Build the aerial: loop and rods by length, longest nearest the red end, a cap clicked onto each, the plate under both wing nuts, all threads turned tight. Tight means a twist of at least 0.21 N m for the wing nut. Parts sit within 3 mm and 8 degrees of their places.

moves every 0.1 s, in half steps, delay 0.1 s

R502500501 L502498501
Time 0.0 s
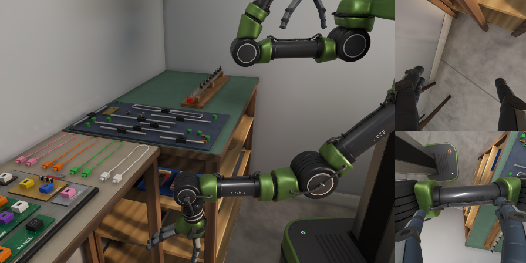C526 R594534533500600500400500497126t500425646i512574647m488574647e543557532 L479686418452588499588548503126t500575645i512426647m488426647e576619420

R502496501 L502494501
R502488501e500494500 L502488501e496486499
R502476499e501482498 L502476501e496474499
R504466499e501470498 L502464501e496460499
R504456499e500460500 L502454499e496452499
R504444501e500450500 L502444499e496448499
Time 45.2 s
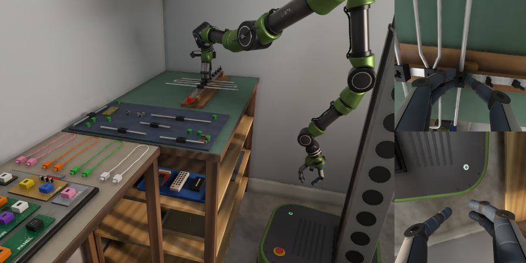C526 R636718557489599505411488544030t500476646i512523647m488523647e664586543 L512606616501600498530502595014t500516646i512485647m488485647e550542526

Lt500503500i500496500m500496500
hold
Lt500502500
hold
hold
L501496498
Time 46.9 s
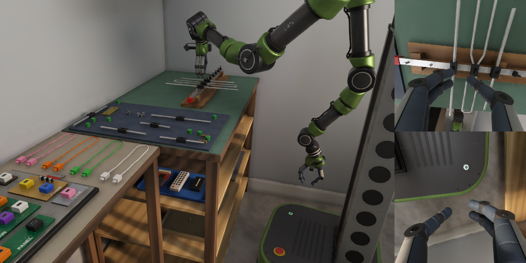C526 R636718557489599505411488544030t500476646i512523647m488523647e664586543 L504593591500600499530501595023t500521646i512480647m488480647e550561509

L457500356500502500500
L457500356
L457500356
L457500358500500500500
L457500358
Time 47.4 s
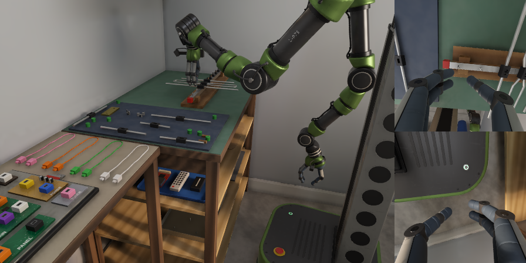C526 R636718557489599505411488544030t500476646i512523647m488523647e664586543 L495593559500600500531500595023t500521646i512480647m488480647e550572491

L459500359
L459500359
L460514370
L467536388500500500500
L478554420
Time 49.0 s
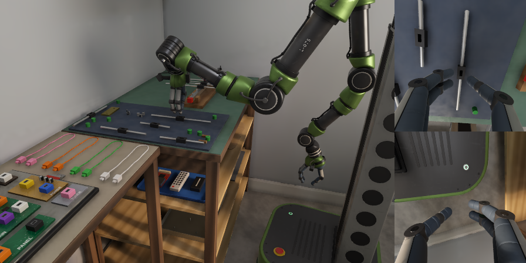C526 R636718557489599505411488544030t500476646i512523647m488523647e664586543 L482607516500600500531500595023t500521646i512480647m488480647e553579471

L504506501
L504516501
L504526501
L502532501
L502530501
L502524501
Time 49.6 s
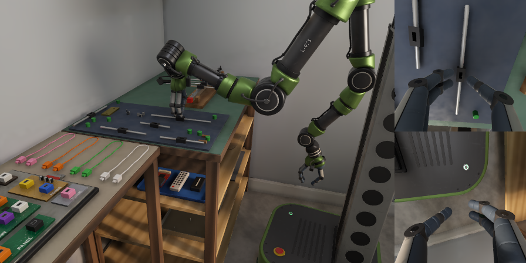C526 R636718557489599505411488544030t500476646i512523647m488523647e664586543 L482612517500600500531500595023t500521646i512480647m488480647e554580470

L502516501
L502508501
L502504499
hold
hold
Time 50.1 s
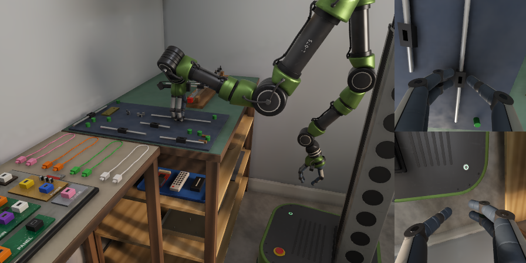C526 R636718557489599505411488544030t500476646i512523647m488523647e664586543 L482615517500600500531500595023t500521646i512480647m488480647e555580470

Lt500495500i500505500m500505500
Lt500494500
Lt500494500i500505500m500506500
Lt500499500i500506500m500506500
Lt500496498i500503499m500503499
Lt500492496i500505497m500505497
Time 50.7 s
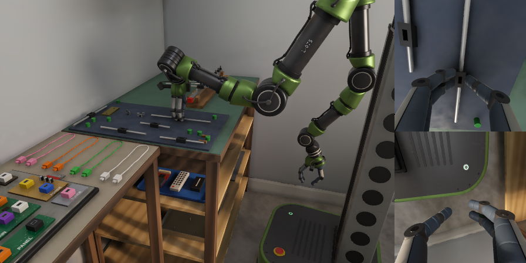C526 R636718557489599505411488544030t500476646i512523647m488523647e664586543 L482616517500600500531500595015t500517646i512484647m488484647e555581470

L500500500t500487494i500507496m500507496
Li500508497m500508497
Lt500490496
Li500509497m500509497
Lt500491497
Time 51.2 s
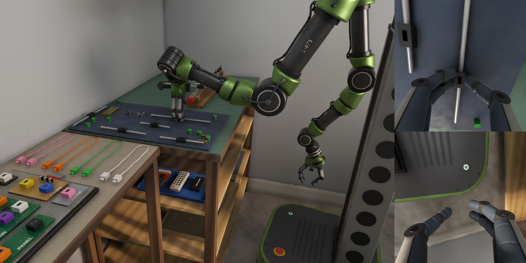C526 R636718557489599505411488544030t500476646i512523647m488523647e664586543 L482616517500600500531500595013t500515644i512484647m488484647e555580470

hold
hold
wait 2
L504498501
hold
hold
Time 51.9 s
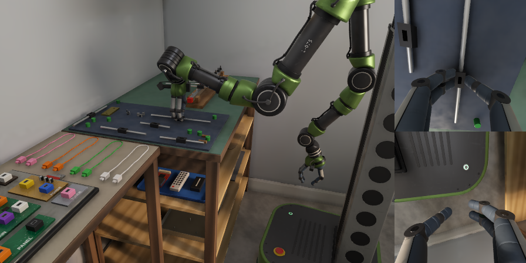C526 R636718557489599505411488544030t500476646i512523647m488523647e664586543 L482616517500600500531500595013t500515645i512485647m488485647e555580470

hold
L502484501
L502466501499498502500
L502440501499490502500
L503420505500478500500
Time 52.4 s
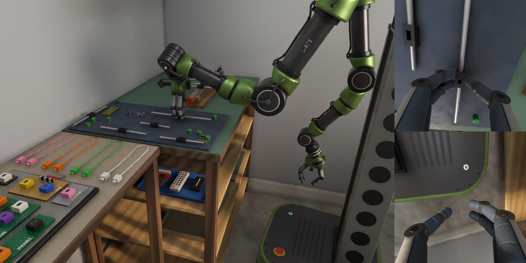C526 R636718557489599505411488544030t500476646i512523647m488523647e664586543 L482612517499600500530500595013t500515645i512485647m488485647e555580470

L511408521500464500500
L520408542500452500500
L530434566500448500500
L535464578500452500500
L533488573500464500500
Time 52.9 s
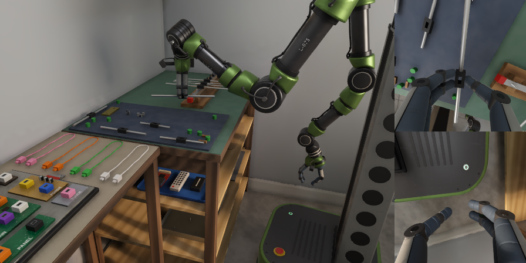C526 R636718557489599506411488544030t500476646i512523647m488523647e664586543 L486595526499600500499500600013t500515645i512485647m488485647e554579474

L526496559502474501500
L516498533
hold
hold
hold
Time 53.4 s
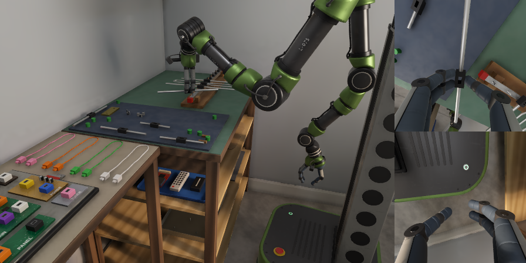C526 R636718557489599505411488544030t500476646i512523647m488523647e664586543 L490594535499600500484500599013t500515645i512485647m488485647e557580478

B500500499
L500498500 B503498492
B508494479
B514490463
B519486450
L501502504498500499500 B523482440
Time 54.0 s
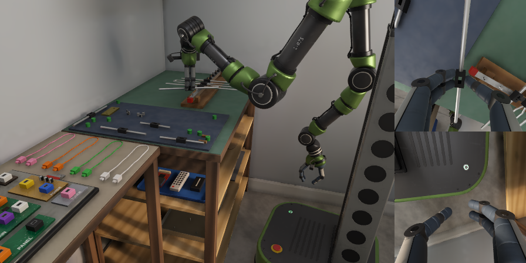C526 R638718560490599507414488549030t500476646i512523647m488523647e665586545 L491594547499600501490499600013t500515645i512485647m488485647e554580486

L501500502 B525480433
B526479429
B525480429
B524481433
B522483440
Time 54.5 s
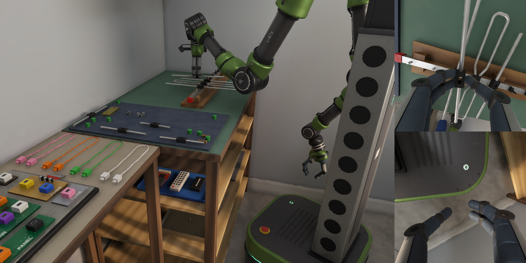C526 R648718574491599508429488569030t500476646i512523647m488523647e670586551 L501594598500600500515500599013t500515645i512485647m488485647e548580522

B518486450
B513489462
B508494477
hold
hold
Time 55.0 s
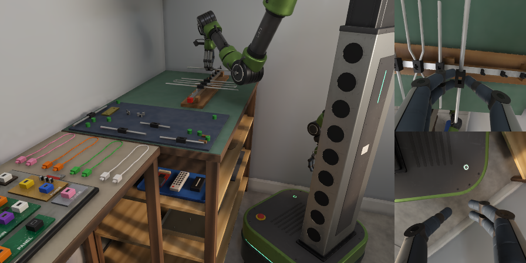C526 R656718580493599510442488580030t500476646i512523647m488523647e674586555 L516594629499600499532501595013t500515645i512485647m488485647e549580547

hold
hold
L501500502
hold
hold
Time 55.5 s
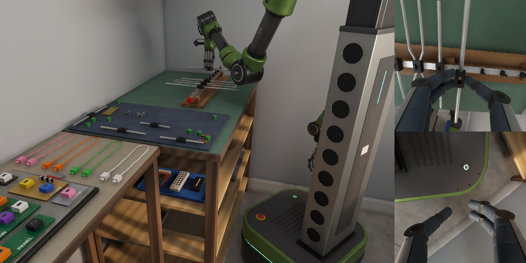C526 R656718580493599510442488580030t500476646i512523647m488523647e674586554 L516594628500600500532500595013t500515645i512485647m488485647e549580546

hold
L504506501
L505512503
L505520503501502498500
L504522501t500492497i500510496m500510496
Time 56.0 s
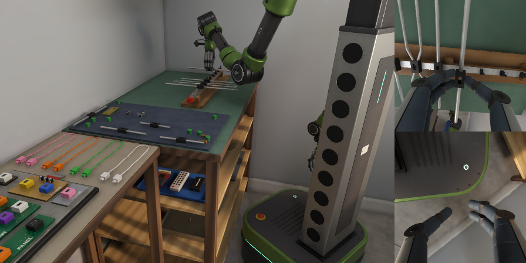C526 R656718580493599510442488580030t500476646i512523647m488523647e674586555 L517595629500600500532500595013t500515645i512485647m488485647e549580546

L502516499
L501508498
hold
hold
hold
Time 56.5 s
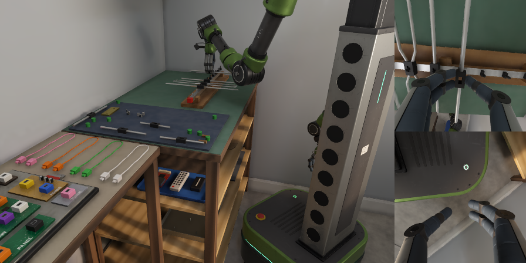C526 R656718580493599510442488580030t500476646i512523647m488523647e674586555 L517598629501600500532500595013t500516645i512485646m488485646e550580545

L499502498499498502500
L497508495497498503500
L497514495
L499518496
L501520498
L501520498
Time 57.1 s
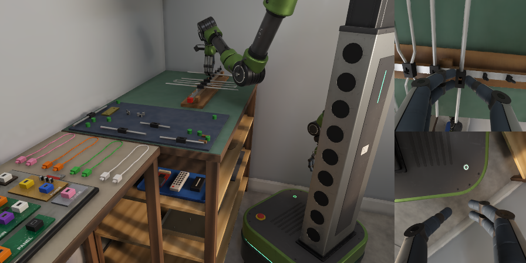C526 R656718580493599510442488580030t500476646i512523647m488523647e674586555 L516601629499600499532502595013t500516645i512485646m488485646e550581545

L501520498
L501518498
L501514498
L501510498
hold
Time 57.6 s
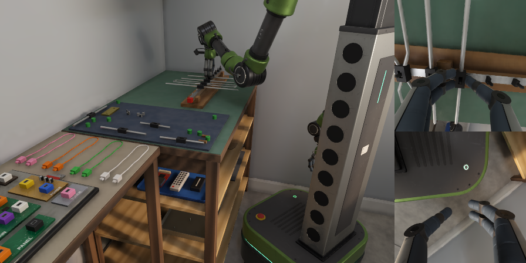C526 R656718580493599510442488580030t500476646i512523647m488523647e674586555 L516605629499600499532502595013t500516645i512485646m488486646e551581543

hold
hold
Lt500493498i500506498m500506498
Lt500498499i500502499m500502499
Lt500501500i500499500m500499500
Lt500502500i500498500m500498500
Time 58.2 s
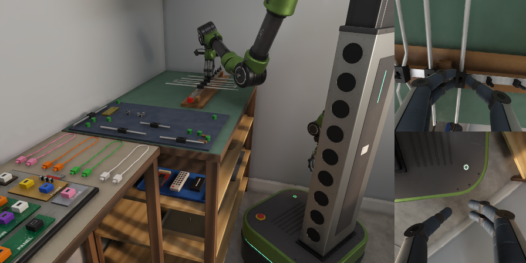C526 R656718580493599510442488580030t500476646i512523647m488523647e674586555 L516606629499600499532502595014t500516645i512485646m488485646e551581543

Lt500503500i500497500m500497500
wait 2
Lt500501500i500498500m500498500
Lt500501500
hold
L501496498t500501500
L501486498
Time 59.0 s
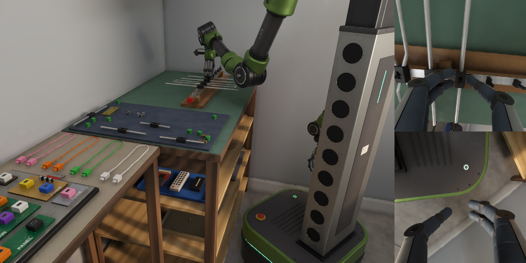C526 R656718580493599510442488580030t500476646i512523647m488523647e674586555 L516606629499600499532502595023t500520645i512481646m488481646e551581543

L501474498
L495456495500496500500
L484444483500492500500t500505500i500495500m500495500
L459444460499484498500t500513500i500487500m500486500
L432456435499478498500t500520500i500479500m500479500
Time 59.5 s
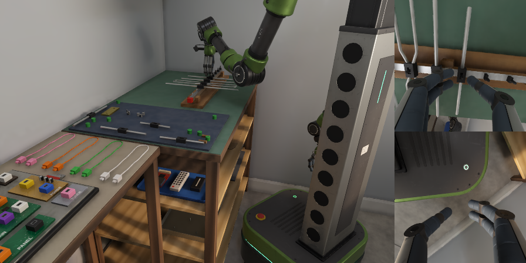C526 R656718580493599510442488580030t500476646i512523647m488523647e674586555 L515599628499600499530502596025t500522645i512479646m488480646e550581545

L411474415499472498500t500525500i500475500m500475500
L397490403499466498500t500522500i500477500m500477500
L393498397499462498500
L393500397499458498500
L395498398497456497500
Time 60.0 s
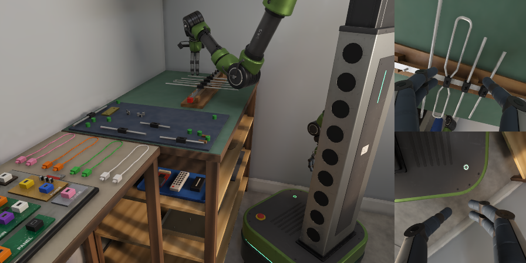C526 R656718580493599510442488580030t500476646i512523647m488523647e674586555 L496593610502600498507502600087t500552646i512449647m488449647e544581539

L395498398497454497500t500501500
L393498397497454497500
L393500397497452497500
L392498399494452498500
L392498399494450498500
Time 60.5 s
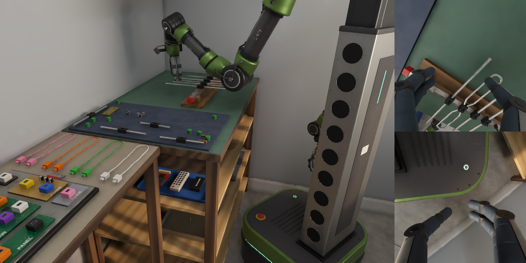C526 R656718580493599510442488580030t500476646i512523647m488523647e674586555 L471594586506600498472504596091t500555646i512446646m488446646e536581531

L394498400494450498500
L395498398494452498500
L395498398494452498500
L394496400494452498500
L394498400492454498500
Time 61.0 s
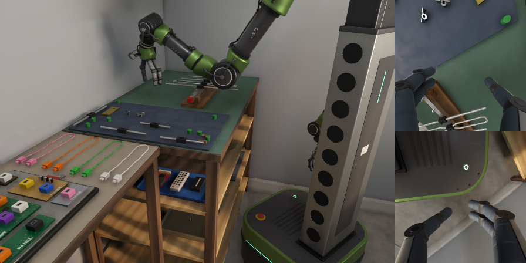C526 R656718580493599510442488580030t500476646i512523647m488523647e674586555 L447594563510599497438508578091t500555646i512446646m488446646e525576526

L394496400492454498500
L394498400492456500500
L394496400494458500500
L394498400494462500500
L397500403494466500500
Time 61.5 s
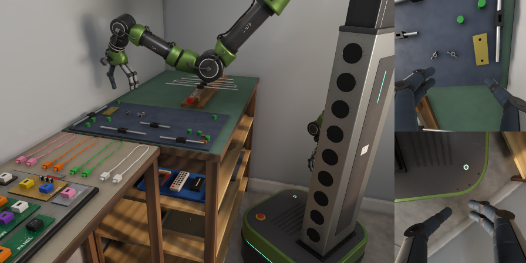C526 R656718580493599510442488580030t500476646i512523647m488523647e674586555 L422594541514599496415514551091t500555646i512446646m488446646e509567521

L416520418494472500500
L437542440496476501500
L465552466498484501500
L485548486498490501500
L499534498
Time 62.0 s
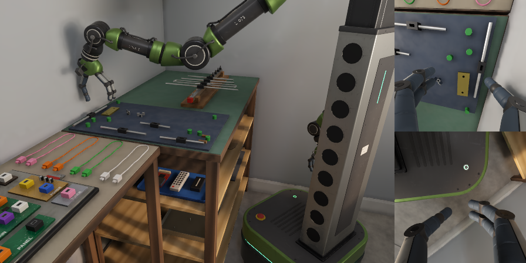C526 R656718580493599510442488580030t500476646i512523647m488523647e674586555 L404600523516599496406517530091t500555646i512446646m488446646e497555515

L501522502
hold
hold
hold
hold
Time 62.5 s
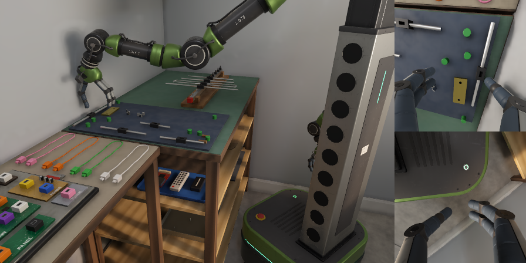C526 R656718580493599510442488580030t500476646i512523647m488523647e674586555 L404605523516599495406516528091t500555646i512446646m488446646e498555515

hold
L504496501
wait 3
L498498501501502504500t500496500i500505500m500505500
L489500503503502511500t500488500i500512500m500512500
L480502505506504518500i500512500m500512500
L476504506507504520500t500488500i500512500m500512500
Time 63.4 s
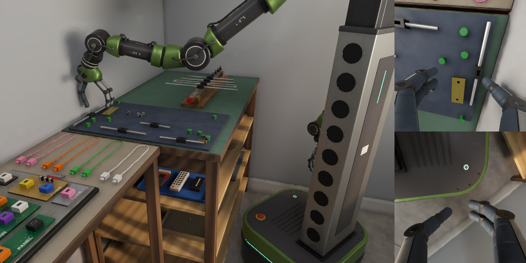C526 R656718580493599510442488580030t500476646i512523647m488523647e674586555 L402605524512599496405512530077t500548646i512454646m488453646e498556515

L476508504506504518500t500489500i500511500m500512500
L480512505504504516500t500497499i500503500m500503500
L484524504t500494498i500508499m500507499
L489538503t500490498i500511499m500511499
L491544504t500492498m500510499
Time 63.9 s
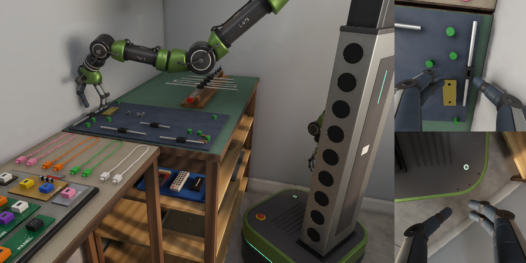C526 R656718580493599510442488580030t500476646i512523647m488523647e674586555 L399608524498600500405498533047t500531645i512466646m488466646e501560514

L493540502499500496500t500507502i500499501m500499501
L495528503t500513502i500495501
L498522501t500515502
L499520502t500516501
L499518502t500515501
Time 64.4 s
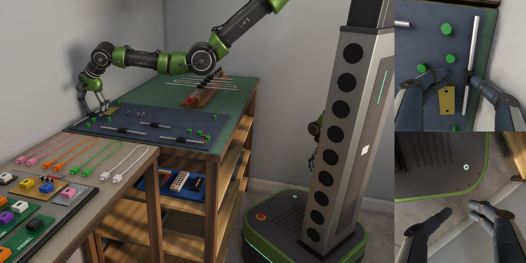C526 R656718580493599510442488580030t500476646i512523647m488523647e674586555 L398614524497600501406497533045t500530645i512468647m488468647e502560514

L504514501
L506512500t500511500
L509512498
L511510499t500502499
L511508499t500497500
